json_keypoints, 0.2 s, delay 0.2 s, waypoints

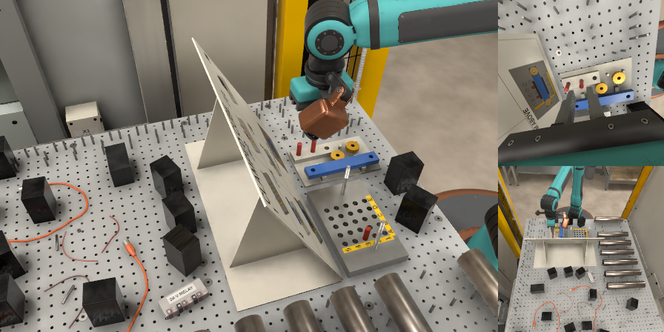R 464 -351 87, 1 1 -100, -95 32 0, 22. Base. Camera 997 151 726, -40 -56 -72, -81 58 0
{"arm": {"points": [462.9, -351.9, 206.6, 483.4, -357.1, 86.7, 443.7, -343.9, 86.6]}, "base": [0.0, 0.0, 0.000]}

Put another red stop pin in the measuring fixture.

{"arm": {"points": [461.4, -353.7, 191.0, 481.9, -359.5, 71.0, 442.0, -346.7, 70.9]}}
